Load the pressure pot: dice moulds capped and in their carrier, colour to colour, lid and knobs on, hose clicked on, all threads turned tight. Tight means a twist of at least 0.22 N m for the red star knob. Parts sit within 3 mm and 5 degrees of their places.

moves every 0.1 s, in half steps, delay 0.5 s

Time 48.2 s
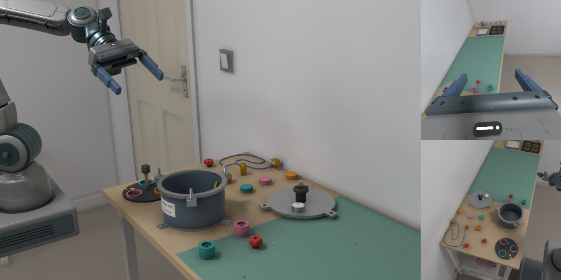C519 R459557523562554443429508430110e337514568

hold
R504496502
R512490507500498502460
R529498516500496504460
R552514527502496506478
R572530541502494506500
R581540547501492508500
R583546549501490508500
R585548552503488508500
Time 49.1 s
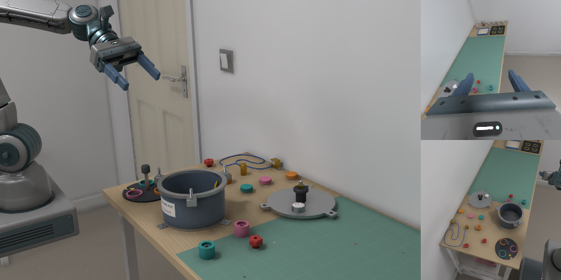C519 R461556524562554444429508430070e337514568

R583550553503488508500
R579552555501490508500
R577554555501488508500
R575556557503486510500
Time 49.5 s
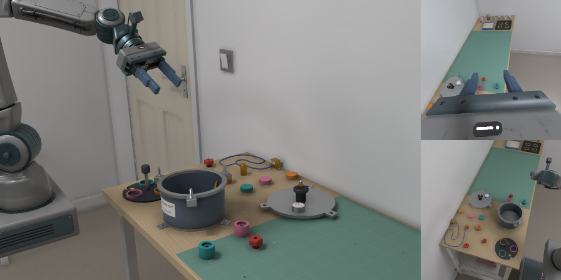C519 R476563532562558447433505426057e352511568

R570560559503486510500
R566564562503486508500
R560566564503486508500
R554568566503484508500
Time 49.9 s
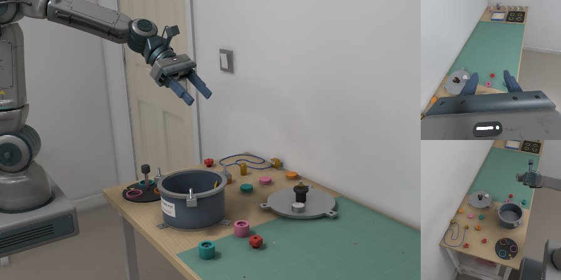C519 R494574543562563453438502421057e371511569

R550570567503484508500
R544574569503484508500
R536576570503484508500
R529578572503482508500
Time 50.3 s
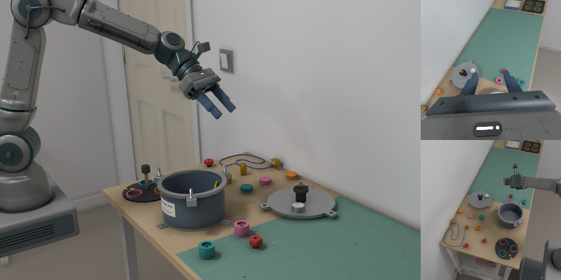C519 R509587556561569461447499415057e389514571

R521580572503482508500
R513582571503484508500
R505582570504484506500
R499584572504484504500
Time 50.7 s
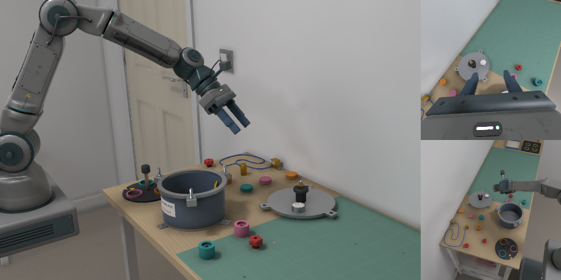C519 R519602570560574470457498410057e404520574

R494586570504484504500
R490586567504486506500
R488582559502488504500
R487576549502488502500
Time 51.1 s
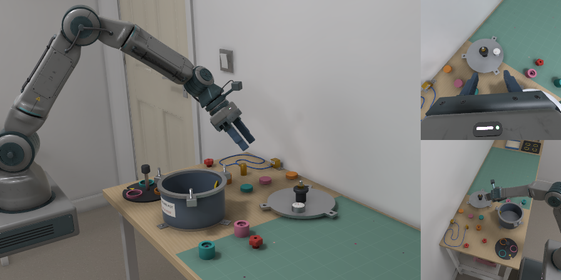C519 R524620586559578479468498405057e416527578

R488562537502492502500
R493544520502496502500
R497524508
hold
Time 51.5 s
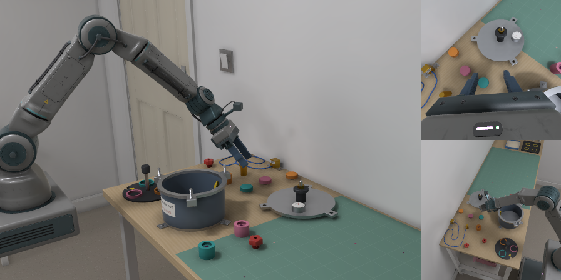C519 R523638601557581487479499402057e424535585

R500500500
hold
hold
R504510500
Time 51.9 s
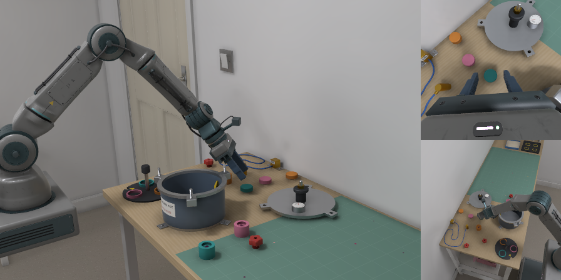C519 R521650607557582491484500401057e427541593

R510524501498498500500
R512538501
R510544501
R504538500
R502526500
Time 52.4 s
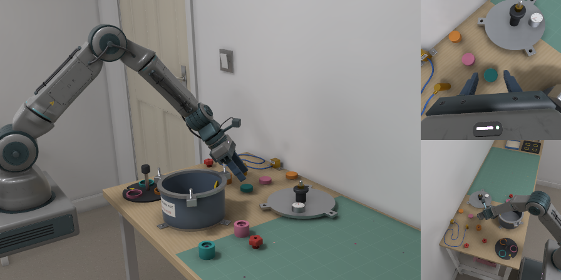C519 R521651608557582491484500401057e428541594

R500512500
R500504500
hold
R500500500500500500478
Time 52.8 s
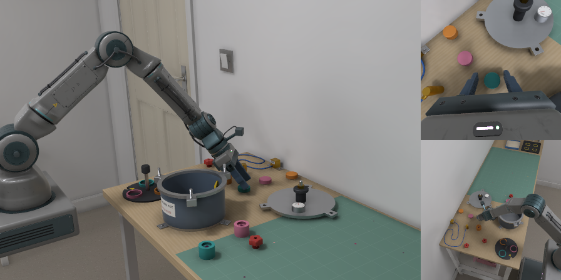C519 R523659608557582491485499401057e431546597

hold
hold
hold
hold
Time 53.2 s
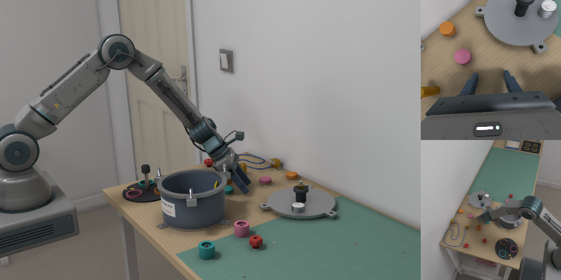C519 R523661608557582491485499401057e432549600

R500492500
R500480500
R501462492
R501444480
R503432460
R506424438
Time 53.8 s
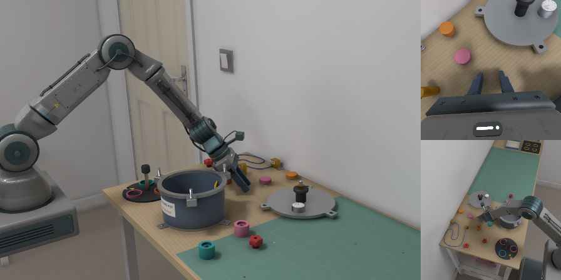C519 R523661608557582491485499401035e432549600

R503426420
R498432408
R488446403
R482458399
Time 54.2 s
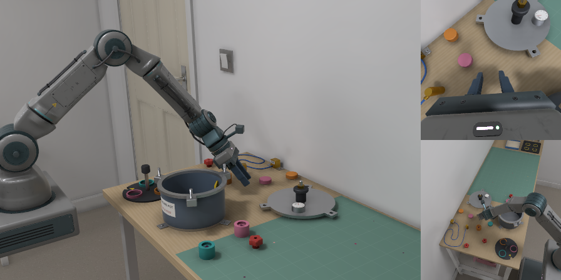C519 R523654606557582491485499401035e430544594

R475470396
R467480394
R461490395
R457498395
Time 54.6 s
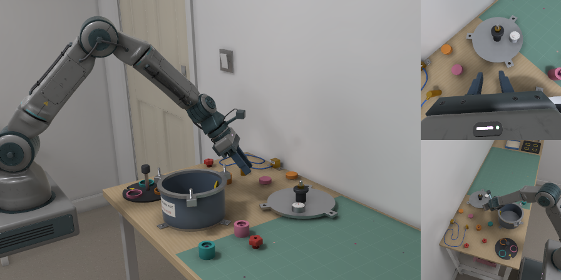C519 R523639590557582491485499401035e425534578

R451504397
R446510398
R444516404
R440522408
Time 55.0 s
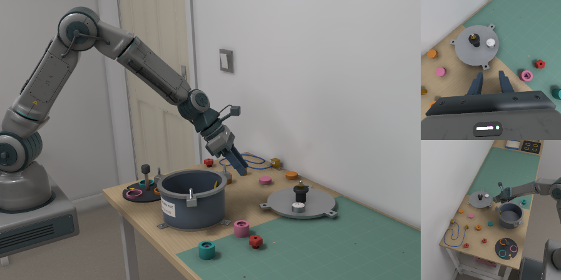C519 R518632568557582491485499401035e417528563

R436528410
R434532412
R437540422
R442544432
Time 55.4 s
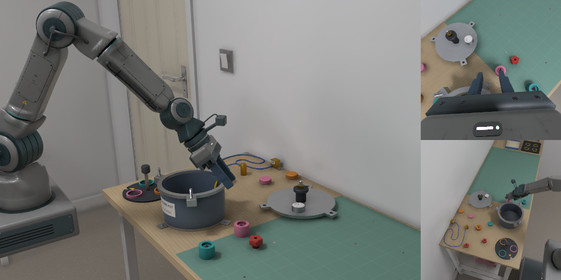C519 R507632546557582491485499401035e409524552

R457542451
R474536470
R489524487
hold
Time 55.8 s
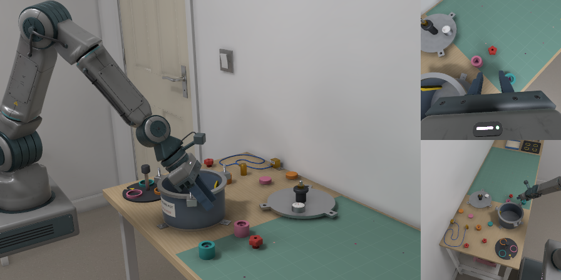C519 R493638527557582491485499401035e404524543

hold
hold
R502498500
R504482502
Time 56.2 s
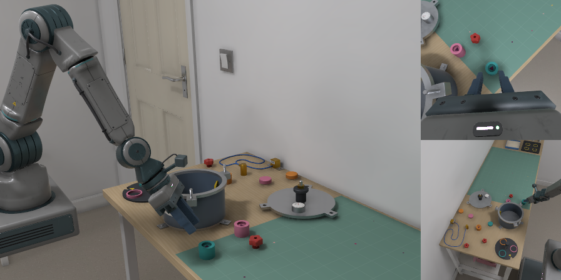C519 R484647516557582491485499401035e406526541

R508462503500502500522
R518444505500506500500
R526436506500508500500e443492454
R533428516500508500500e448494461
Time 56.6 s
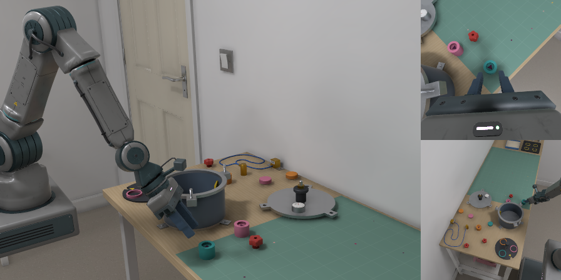C519 R483648515557582491485499401035e407526541

R538424537500508500500
R540430565500508500500
R537446583500510502500
R532460592500510502500
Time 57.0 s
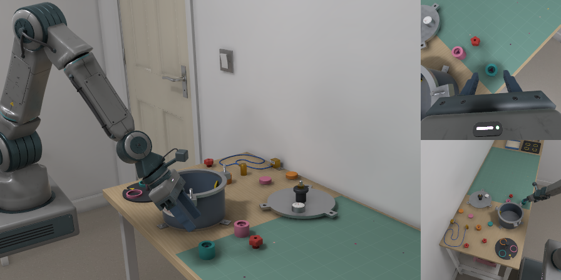C519 R485641516556582490483499401057e401524538

R528472600500508500500
R524482602500506500500
R519490603500506500500
R517494603500508500500
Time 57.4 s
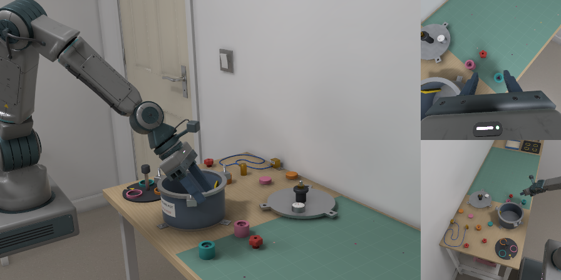C519 R493625523555582486477499403057e393521537

R515500605500508500500
R513506607500506500500
R511512605500506500500
R507518605500508500500
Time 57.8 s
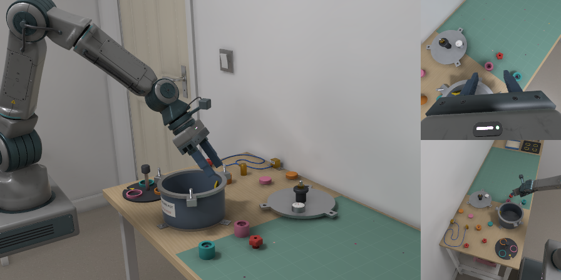C519 R499619544554582482471498404057e397519548

R503526602500508500500
R498536598500508498500
R492550592500508498500
R485564581500508500500
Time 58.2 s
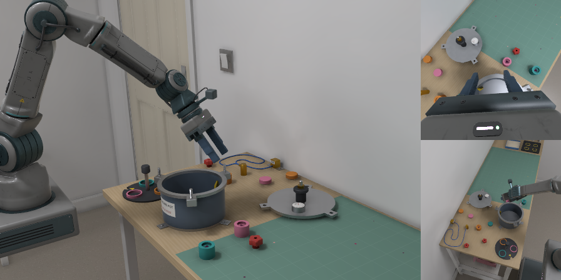C519 R503618566553582479466498406057e403520557

R478576567500508500500
R475582548500508500500e546538537
R474582532500508500500e542538531
R481572519e535532524
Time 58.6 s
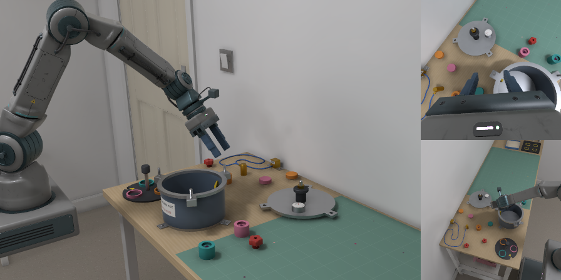C519 R504624588552582476460499408057e412524566

R487550509500502500500
R494530502
hold
hold
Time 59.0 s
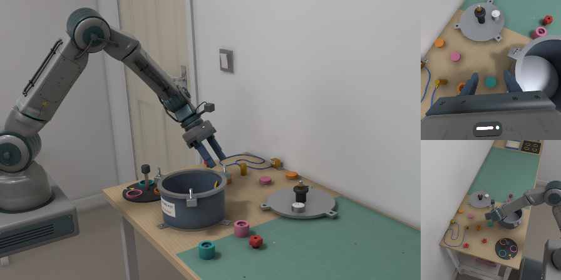C519 R500639603551581473455499411057e422532576

hold
hold
R506514498
R510530497502500498500
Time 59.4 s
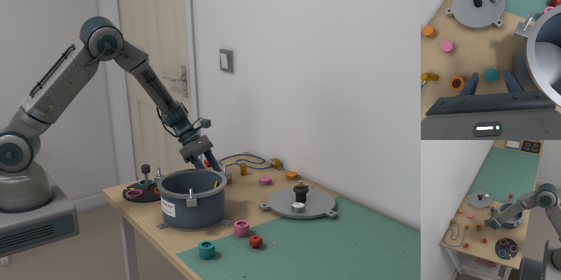C519 R498651605551581472452499412057e428537580

R510542497
R506542496
R504532498
R500520500
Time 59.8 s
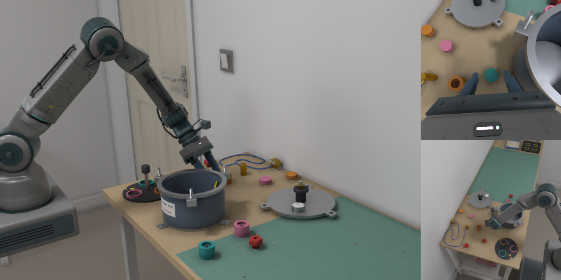C519 R498651605551581472452499412057e428537580

hold
hold
hold
R500500500500500500478
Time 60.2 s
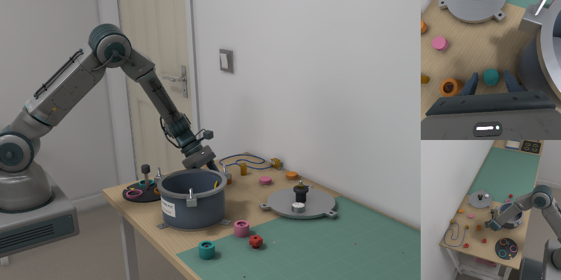C519 R500660604551581472452500412057e432542582

hold
hold
hold
R500494500
R500482500500500500496
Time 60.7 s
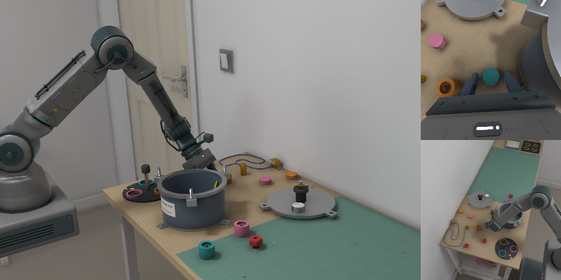C519 R499661604551581472452500412057e433543582

R498466500
R492448499500498500500
R480430497500494500500
R466414494500490500500
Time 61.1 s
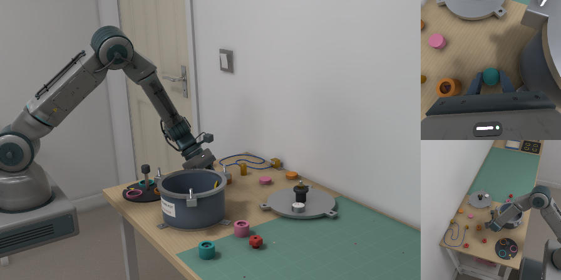C519 R499661604551581472452500412039e433543582

R461412485500490500500
R461424475500490500500
R464440462500488502500
R465448448500488502500
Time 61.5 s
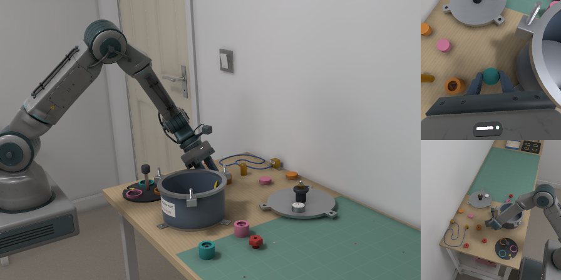C519 R498653604552581473453500412038e429539581

R466454432500488500500
R467462416500488500500
R470470404500488500500
R472478398500490500500
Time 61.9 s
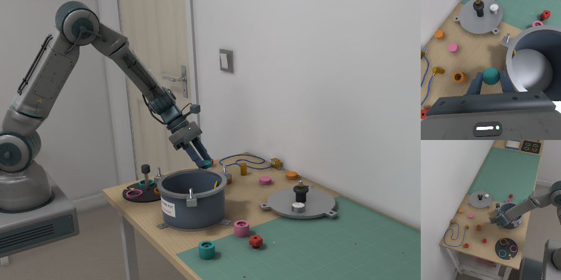C519 R490636600554581477461500408038e414526576

R477486396498490500500
R479494394498490500500
R483498395500490500500
R484500399500490500500
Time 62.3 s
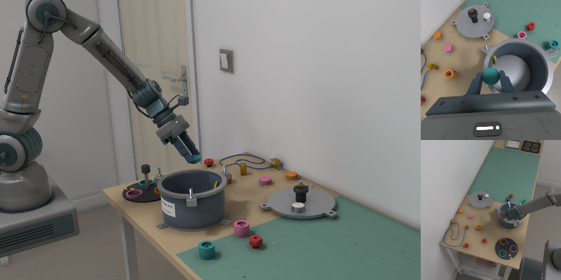C519 R483626585555582482469500405038e397517569

R488504407500492500500
R493506421500492500500e499504458
R496508432500492502500
R498510432500492500500
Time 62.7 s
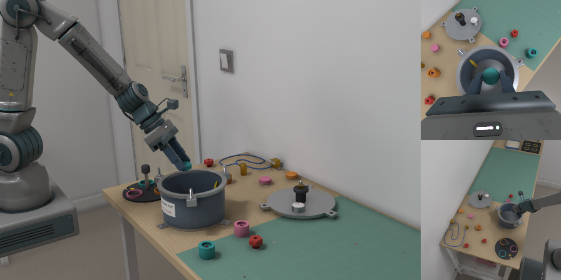C519 R477624563556582486477499403038e385513565

R499518420500490500500
R504528406500488500500
R516542403500486498500
R525558415500484498500
